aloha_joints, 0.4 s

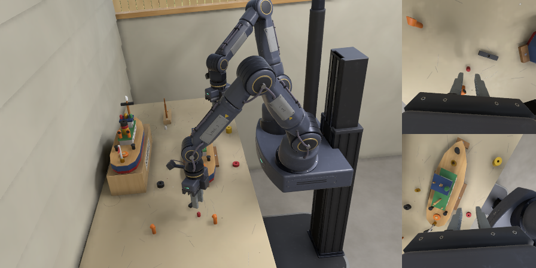R joints -22 10 7 121 -21 60 102, 325 -110 202, 1 2 -100, -88 -48 -1, 32. L joints 1 33 -13 104 -19 41 -27, 452 292 67, 0 -1 -100, -49 -87 1, 27. Torso joints 507. Base. Camera 422 1258 914, 0 -86 -51, -100 5 -8
[0.017, 0.570, -0.226, 1.812, -0.327, 0.723, -0.479, 0.24, -0.381, 0.182, 0.118, 2.108, -0.367, 1.040, 1.783, 0.29, 0.507, 0.000, 0.000, 0.000]

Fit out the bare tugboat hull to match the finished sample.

[0.034, 0.619, -0.228, 1.811, -0.332, 0.667, -0.477, 0.24, -0.255, -0.043, 0.040, 2.252, -0.376, 1.065, 1.396, 0.29, 0.507, 0.000, 0.000, 0.000]
